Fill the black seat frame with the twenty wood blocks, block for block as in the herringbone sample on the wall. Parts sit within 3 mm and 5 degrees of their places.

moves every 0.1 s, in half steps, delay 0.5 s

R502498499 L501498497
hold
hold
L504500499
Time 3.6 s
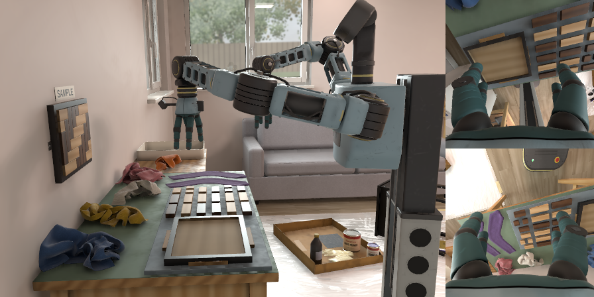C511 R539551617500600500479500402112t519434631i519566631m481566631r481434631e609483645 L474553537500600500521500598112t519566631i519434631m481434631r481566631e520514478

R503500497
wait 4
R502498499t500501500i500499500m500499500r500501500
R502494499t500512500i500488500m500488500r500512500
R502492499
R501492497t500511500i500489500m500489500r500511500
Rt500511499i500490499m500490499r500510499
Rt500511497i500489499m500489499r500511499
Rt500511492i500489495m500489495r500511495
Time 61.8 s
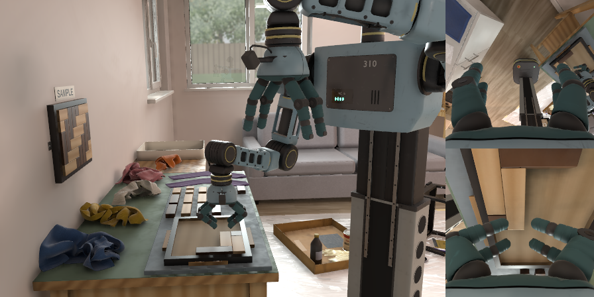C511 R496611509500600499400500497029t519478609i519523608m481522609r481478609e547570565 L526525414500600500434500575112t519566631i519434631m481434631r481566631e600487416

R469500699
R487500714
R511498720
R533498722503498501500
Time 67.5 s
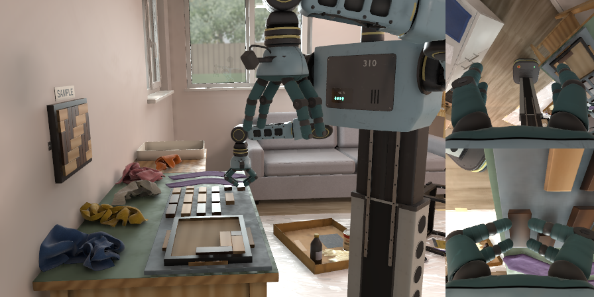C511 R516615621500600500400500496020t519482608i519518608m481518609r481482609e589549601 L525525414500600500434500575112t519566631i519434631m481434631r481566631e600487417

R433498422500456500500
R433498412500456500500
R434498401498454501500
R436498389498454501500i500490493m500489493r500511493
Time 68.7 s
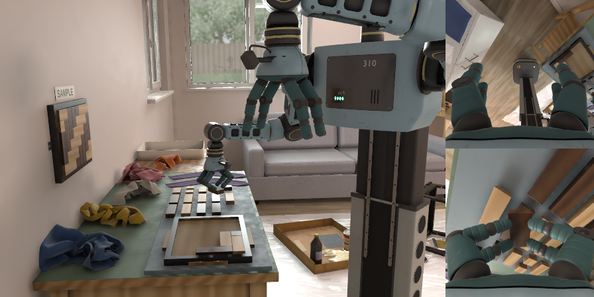C511 R490609585501600501422501437020t519482608i519518608m481518609r481482609e561554606 L525525414500600500434500575112t519566631i519434631m481434631r481566631e600487417

R528498357498456501500e448524447
R538498365498454501500e458524443
R544498375498454501500
R548496387497454499500
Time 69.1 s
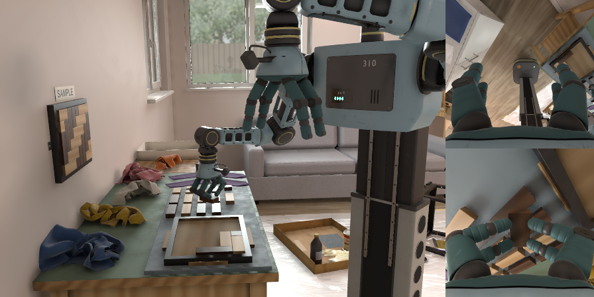C511 R486610560501600501440501420020t519482608i519518608m481518609r481482609e548557601 L525525414500600500434500575112t519566631i519434631m481434631r481566631e600487416

R552498398497454499500
R554498410497454499500
R553502423497458499500
R546510438497464499500
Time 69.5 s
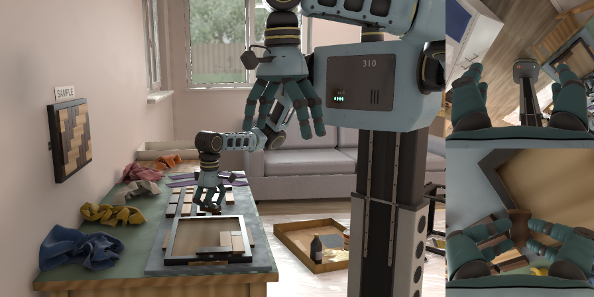C511 R490610538500600502462502407020t519482608i519518608m481518609r481482609e541560592 L525525414500600500434500575112t519566631i519434631m481434631r481566631e600487416

R535514455497472499500
R524512472497482499500
R514508486498490501500
hold
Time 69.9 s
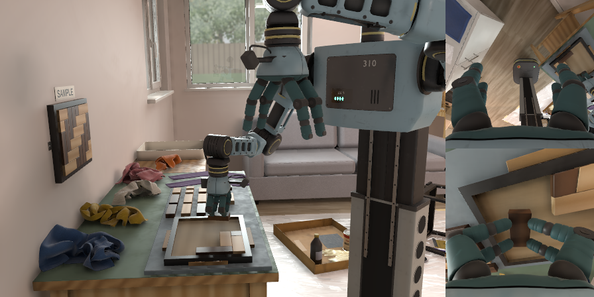C511 R498610521500600502487502401020t519482608i519518608m481518609r481482609e537562585 L525525414500600500434500575112t519566631i519434631m481434631r481566631e600487416

hold
hold
hold
hold
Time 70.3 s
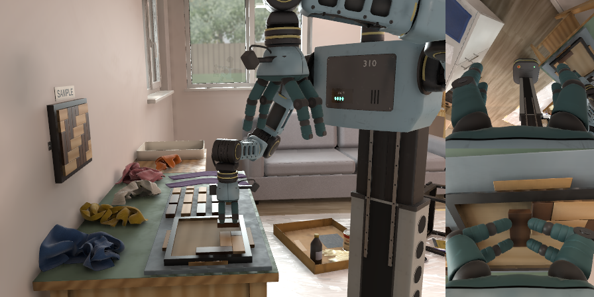C511 R503611515500600501501501400020t519482608i519518608m481518609r481482609e536563583 L526525414500600500434500575112t519566631i519434631m481434631r481566631e600487416

hold
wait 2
R501500502497500499500
R500502504
R500508504
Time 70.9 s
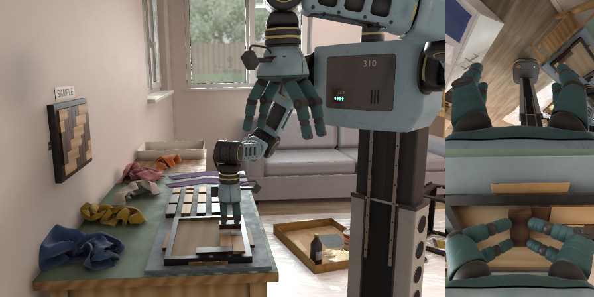C511 R503612514500600501503501400020t519482608i519518608m481518609r481482609e536563583 L526525414500600500434500575112t519566631i519434631m481434631r481566631e600487416

R501510502
R502512499
R504514499
R506514498
R506512498
R506510498
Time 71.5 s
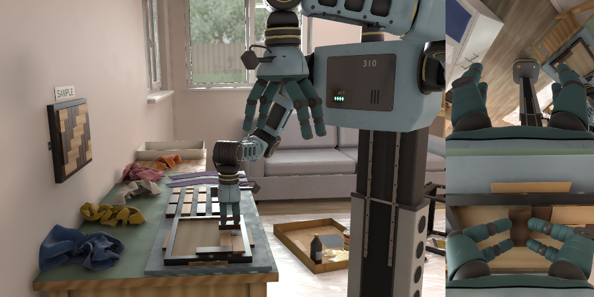C511 R503613514500600500503500400020t519482608i519518608m481518609r481482609e536563583 L526525414500600500434500575112t519566631i519434631m481434631r481566631e600487416

R504506499
hold
hold
hold
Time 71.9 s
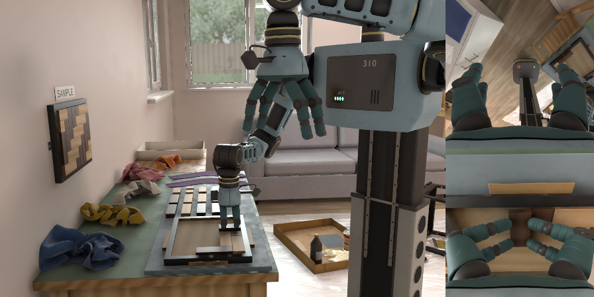C511 R503616514500600500503500400020t519482608i519518608m481518609r481482609e537563583 L526525414500600500434500575112t519566631i519434631m481434631r481566631e600487416

Rt500504497i500493495m500492495r500508495
Rt500501500i500498499m500498499r500502499
Rt500499500i500501500m500501500r500499500
Rt500496500i500504500m500504500r500496500
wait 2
